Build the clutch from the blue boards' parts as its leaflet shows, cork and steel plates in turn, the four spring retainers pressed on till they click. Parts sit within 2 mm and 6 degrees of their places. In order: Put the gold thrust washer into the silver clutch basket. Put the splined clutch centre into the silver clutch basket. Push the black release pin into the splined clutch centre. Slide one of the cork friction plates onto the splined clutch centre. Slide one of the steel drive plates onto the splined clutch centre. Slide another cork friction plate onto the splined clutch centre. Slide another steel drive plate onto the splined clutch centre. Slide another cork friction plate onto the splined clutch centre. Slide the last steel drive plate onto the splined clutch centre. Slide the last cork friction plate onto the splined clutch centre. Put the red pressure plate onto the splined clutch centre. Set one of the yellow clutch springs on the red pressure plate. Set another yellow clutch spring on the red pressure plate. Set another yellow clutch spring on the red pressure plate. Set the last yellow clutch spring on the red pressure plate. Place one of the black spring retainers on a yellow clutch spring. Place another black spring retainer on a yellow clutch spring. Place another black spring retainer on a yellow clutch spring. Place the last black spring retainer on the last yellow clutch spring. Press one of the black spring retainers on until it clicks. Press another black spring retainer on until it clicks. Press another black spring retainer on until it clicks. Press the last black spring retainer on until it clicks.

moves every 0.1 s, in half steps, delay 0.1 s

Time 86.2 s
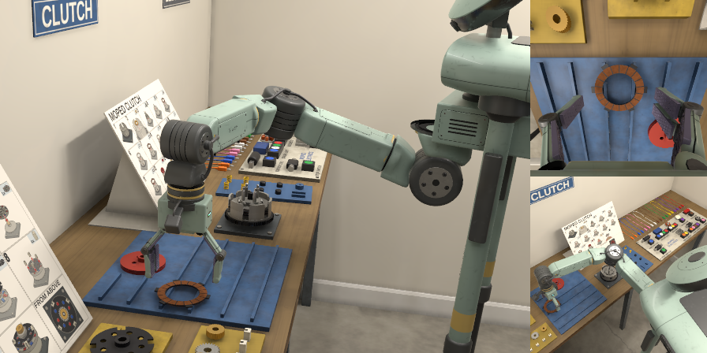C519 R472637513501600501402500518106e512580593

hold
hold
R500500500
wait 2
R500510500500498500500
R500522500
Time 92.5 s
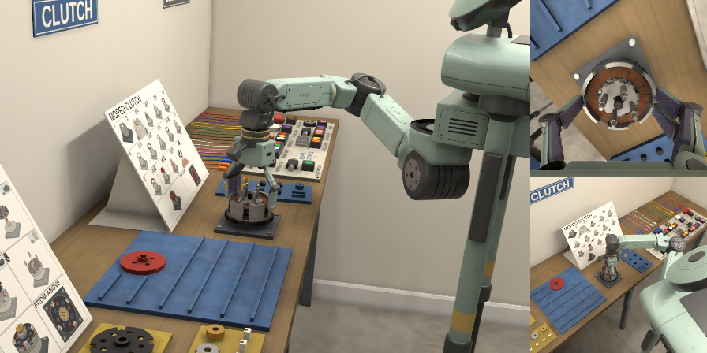C519 R501635606501600500423501564105e569582664

R500456500
R499432498
R487434482
R463456455500502500500
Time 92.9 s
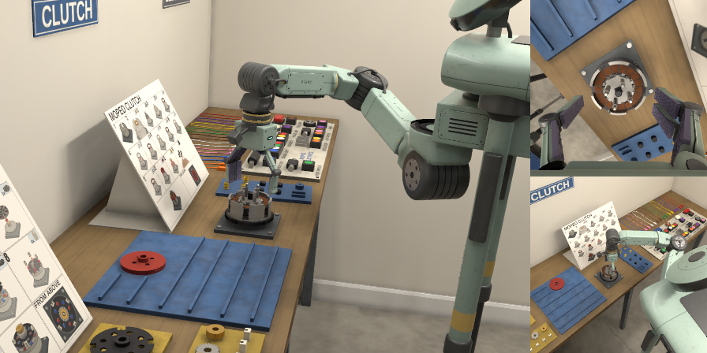C519 R500624605500600500423500564105e569578663

R445482434
R437500422
R436510421
R436514421501502502500
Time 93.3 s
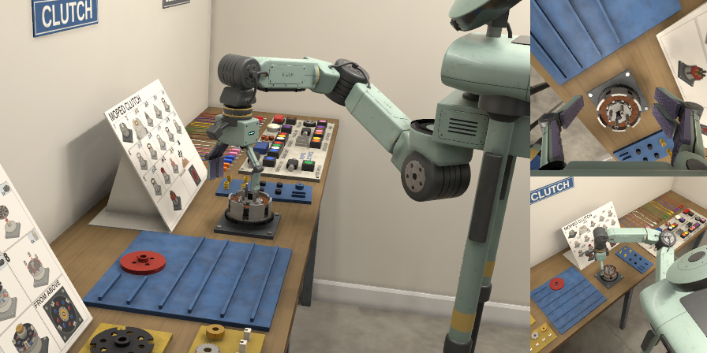C519 R489621591501600500423501564105e555573654

R436516421
R436520421
R434522422498502501500
R434522422
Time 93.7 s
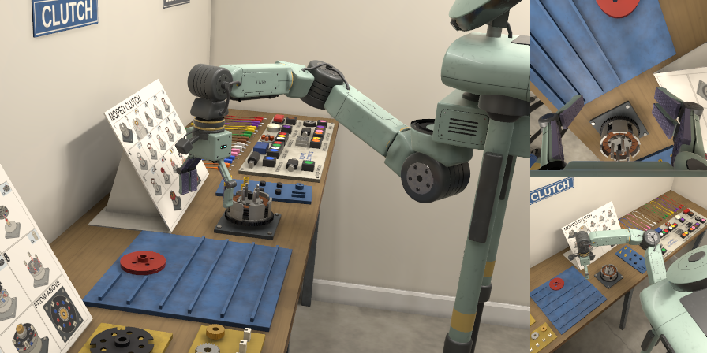C519 R475624574501600501424500565105e538572641

R437520422
R436520421500502503500
R436520423
R440520428
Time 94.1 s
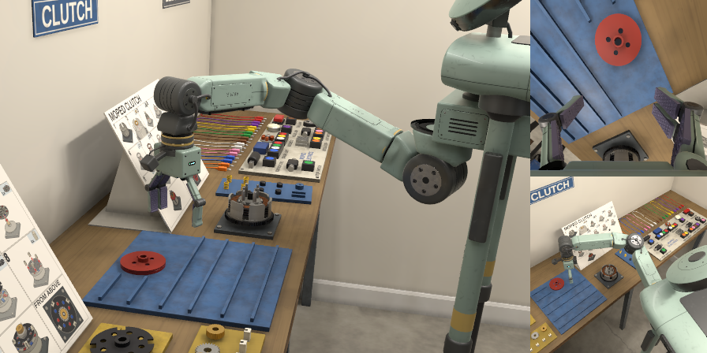C519 R461628557501600501425501566105e524575624

R446518435
R453518443
R467518460
R483518480
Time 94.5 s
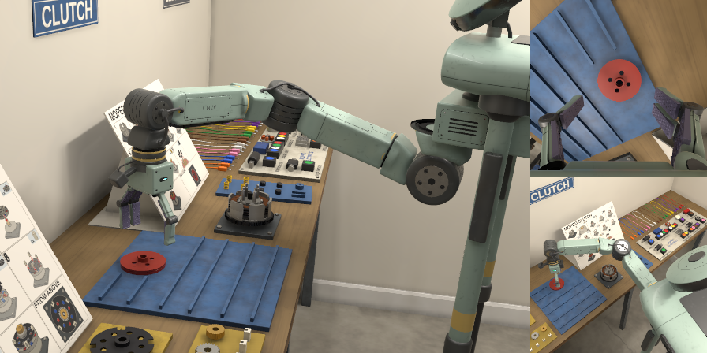C519 R450632543501600500425501566105e515579606

R492514494
hold
hold
R500500500500502500500
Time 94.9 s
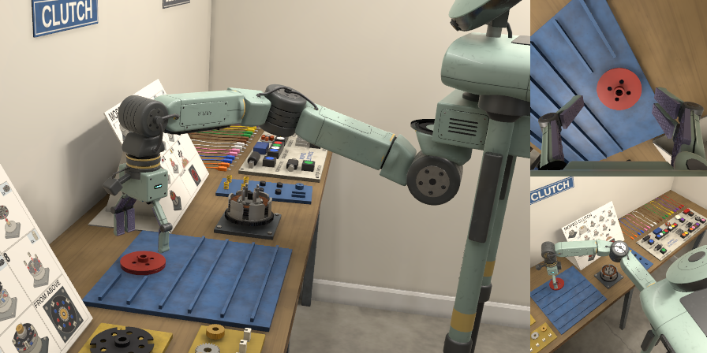C519 R449634542500600500425500566105e514581603

hold
hold
R500516500500500500490
R500532503
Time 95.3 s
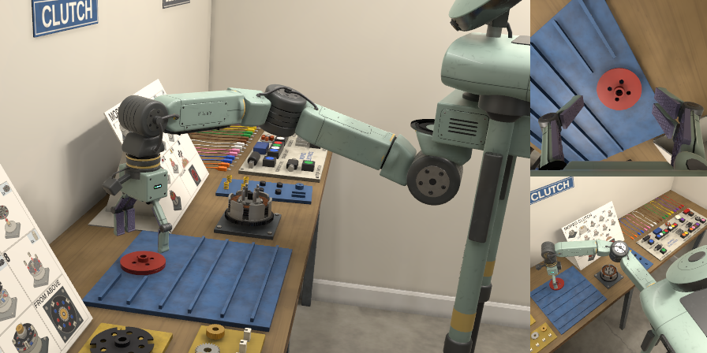C519 R449634541500600500426500567105e514581603

R500540503
R498538501
R498532501
R500526500
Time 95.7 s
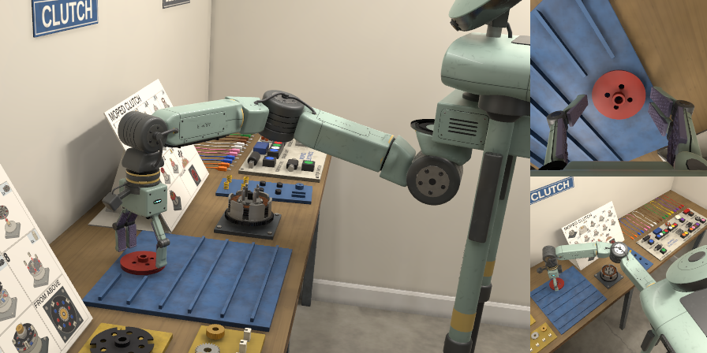C519 R449643542500600500426500567095e513584604

R500514500
hold
hold
hold
R500500500500500500488
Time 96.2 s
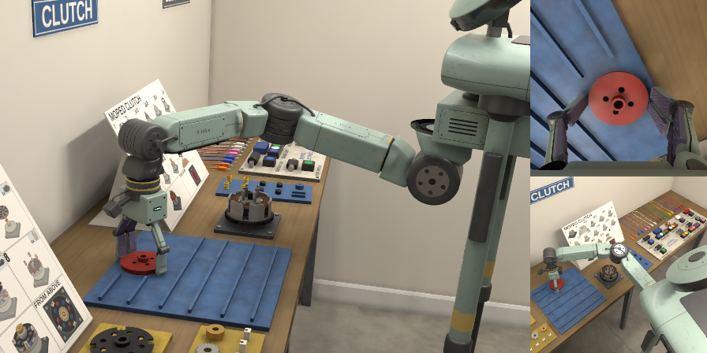C519 R449645542500600500426500567095e513586605

hold
hold
hold
hold
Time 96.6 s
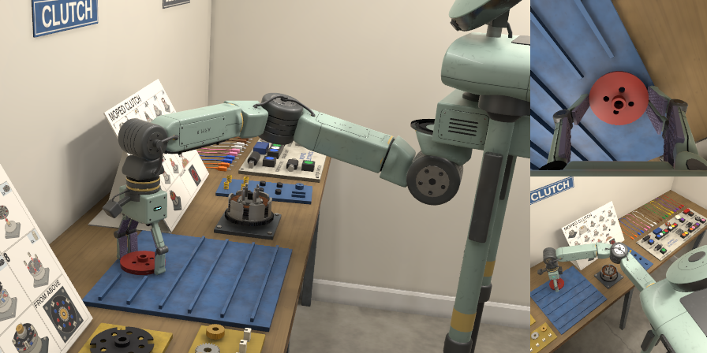C519 R449645542500600500426500567087e513586605

hold
R501492502500500500495
R504478505
R516466518
R533460540500502500500
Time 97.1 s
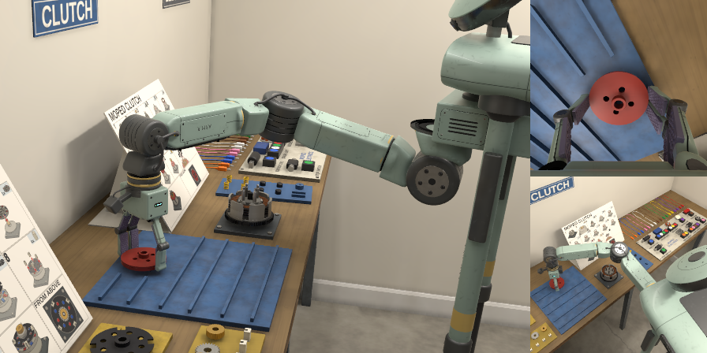C519 R449643542500600500426500567087e513585605

R547462560
R555462569
R562464574499502498500
R563464575
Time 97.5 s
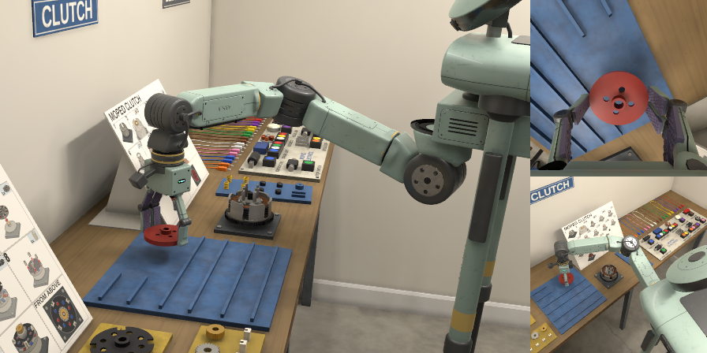C519 R458635554499600500426499568087e520579619

R564464577
R561464576
R563464578
R561464576500502497500
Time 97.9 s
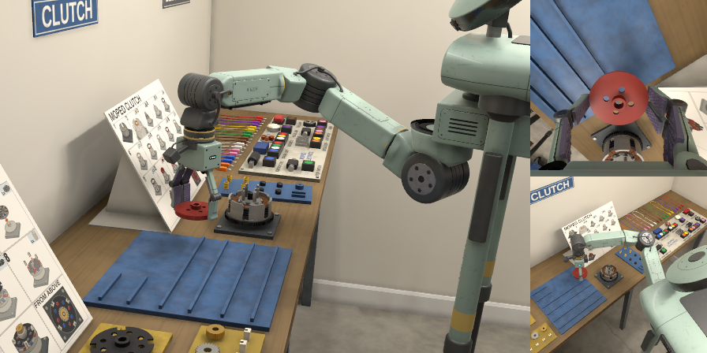C519 R473627572499600500427500568087e533574636

R563468575
R564474577502502499500
R564480579
R560490575
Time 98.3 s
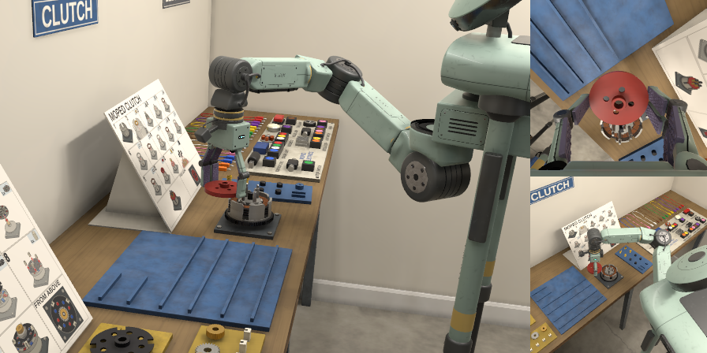C519 R487620589499600500428499569087e550570650

R556496568
R547500557500502497500e559516534
R534504542
R518510524
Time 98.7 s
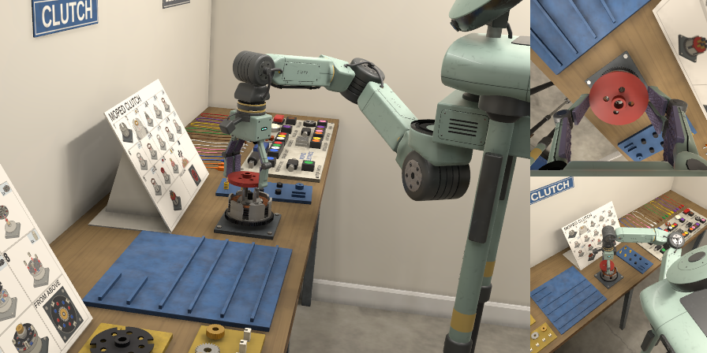C519 R498620602500600500429500570087e565572659

R508510509
R503506503
hold
hold
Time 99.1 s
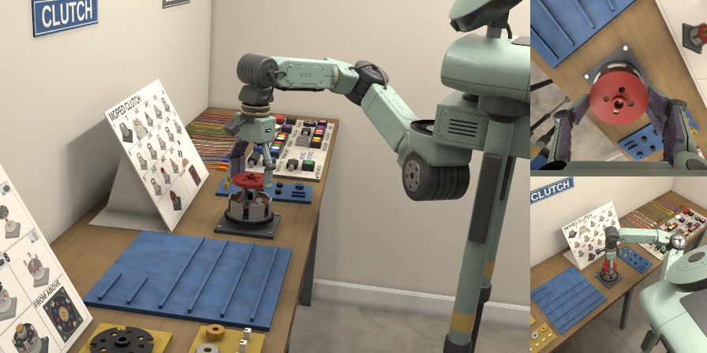C519 R500621605500600500429500570087e569574661

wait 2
R500512500
R500522500
R500530500
R499530498
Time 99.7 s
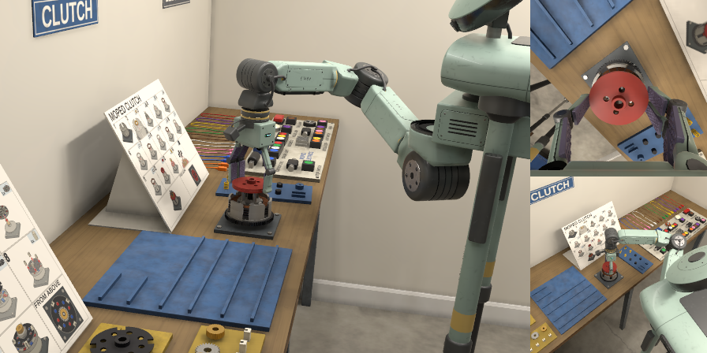C519 R500625605501600500429500570087e569575661

R500530500
R500524500
R500514500
hold
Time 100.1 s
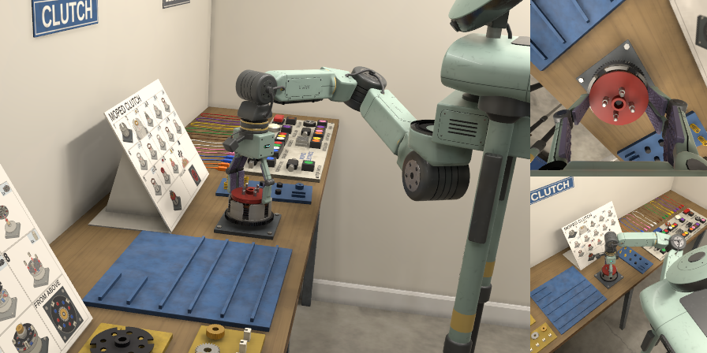C519 R500630605500600500429500570087e568578662

hold
R500502500500498500510
R500502500500498500507
hold
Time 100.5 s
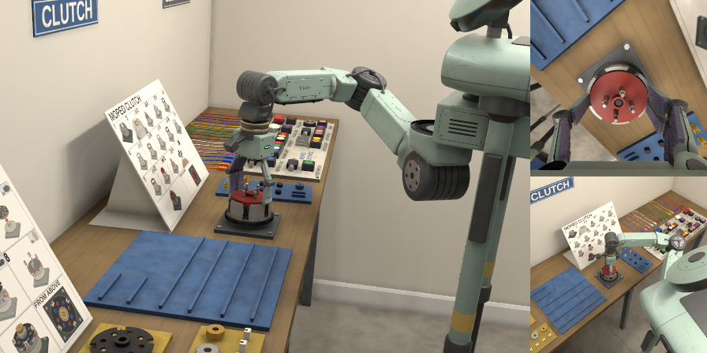C519 R500631604500600501428500570090e568578662

hold
R500490500
R500476500
R498458504500506500500
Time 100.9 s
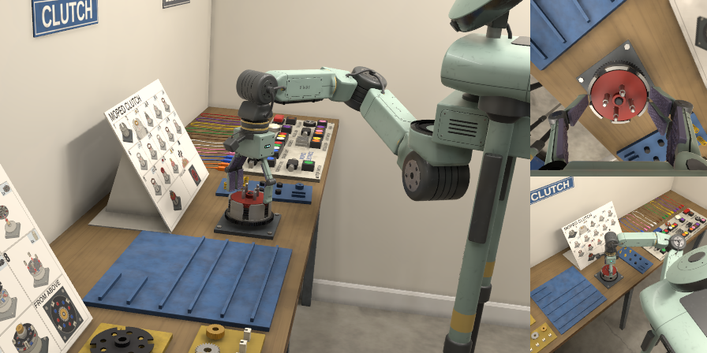C519 R500629604500600500428500569094e568578662

R499440511500514500500
R498446531500522500500
R495472558500530500500
R493498578499534498500
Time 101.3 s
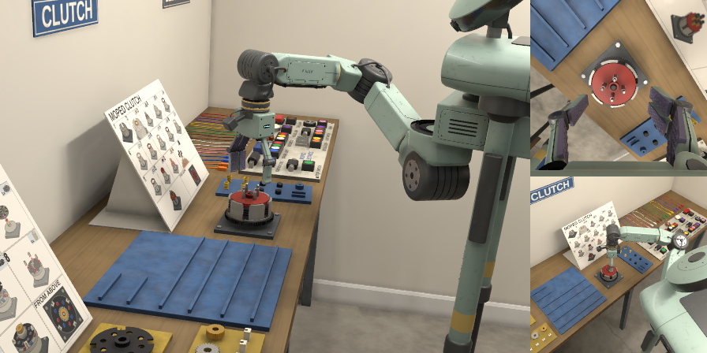C519 R500619609500600500437500578094e571573661

R493510580500534500500
R493514580500536500500
R493518580500536500500
R493522578500536500500
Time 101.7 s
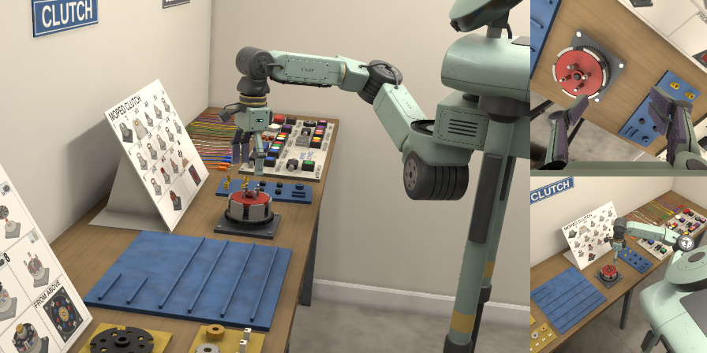C519 R498621627501600499460501592094e578573664

R494528575501536502500
R494530575503536500500
R494530575502534499500
R495530571500534500500
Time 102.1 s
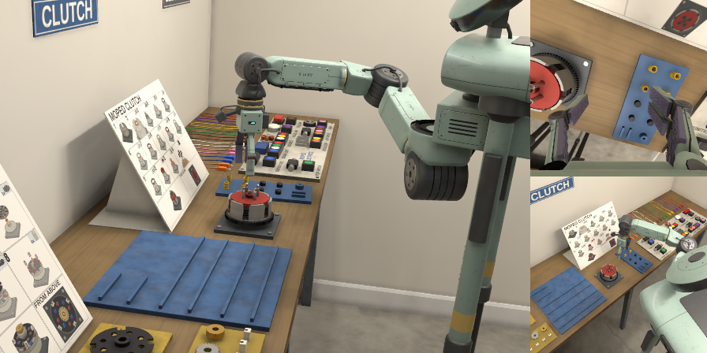C519 R497627643501600500486500599094e583576666

R496528562501530502500
R495526546501522502500
R497522527501512502500
R499516511500506500500
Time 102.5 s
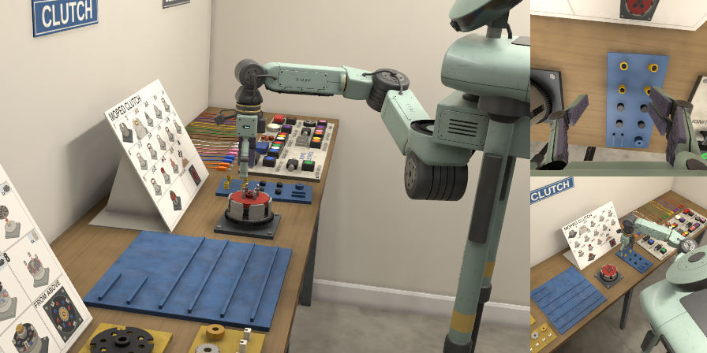C519 R496633655500600499506501600094e585579667

hold
hold
hold
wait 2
R500502500500500500460
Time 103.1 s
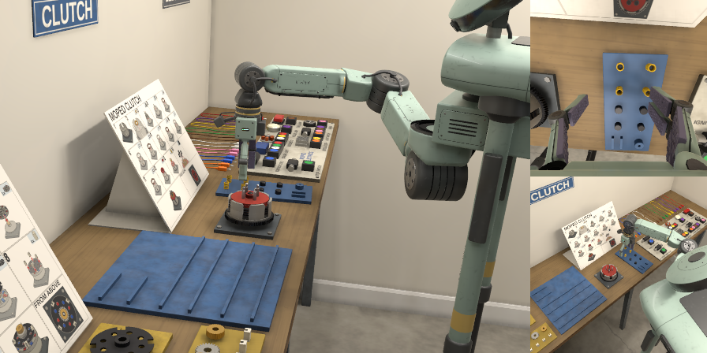C519 R496634656500600499508501600094e585580667

R500504500500500500460
R500506500500500500460
R500506500500500500460
R500508500500500500460
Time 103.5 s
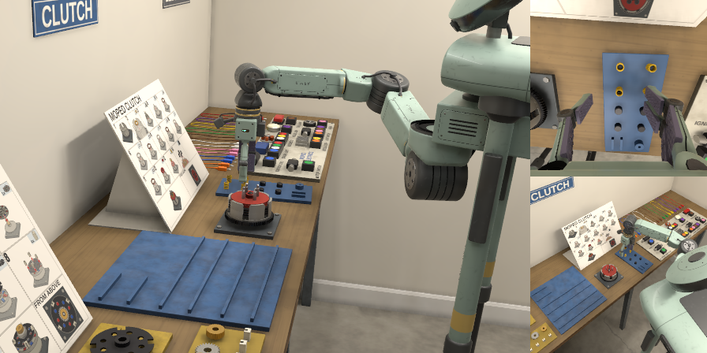C519 R496635656500600499508501600082e585580667

R500510500500500500460
R500514500500500500460
R500518500500500500466
R500522500
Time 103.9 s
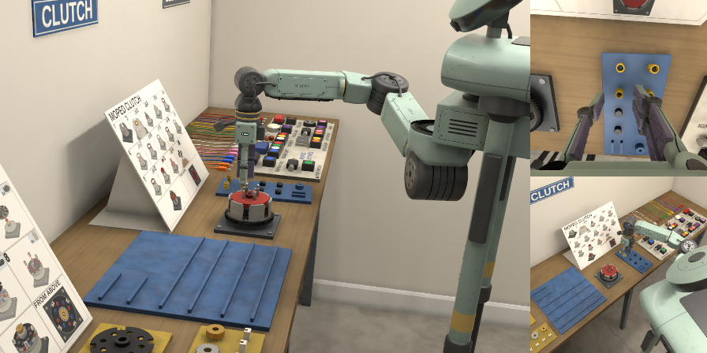C519 R496638656500600499508501600042e585581668

R500520500
R500512500
hold
hold
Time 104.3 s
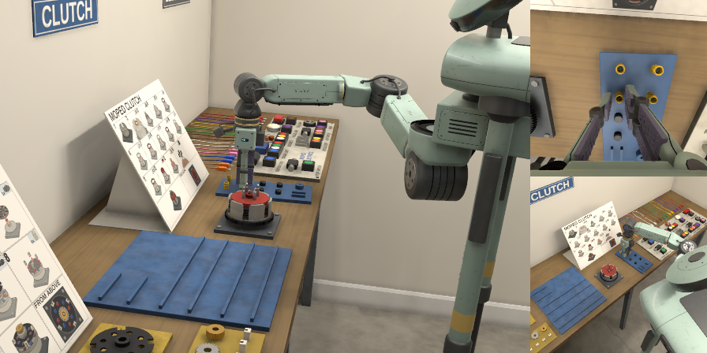C519 R496641656500600499508501600021e585583668

hold
R500500500501500502489
hold
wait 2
R500500500499500498497
